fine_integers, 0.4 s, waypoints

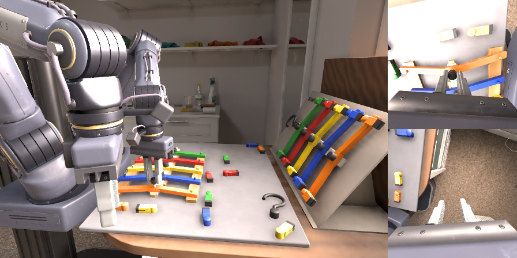R 381 -429 984, 0 0 -100, 34 -94 0, 34. L 358 -142 883, 0 0 -100, -97 26 0, 19. Base. Camera 545 -708 1190, -12 95 -27, 99 12 -2
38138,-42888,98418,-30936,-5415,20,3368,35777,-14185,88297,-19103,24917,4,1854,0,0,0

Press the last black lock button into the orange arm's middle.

38132,-42885,98422,-30939,-5416,21,3368,35767,-14031,87634,-19105,24915,1,22,9,-3,0
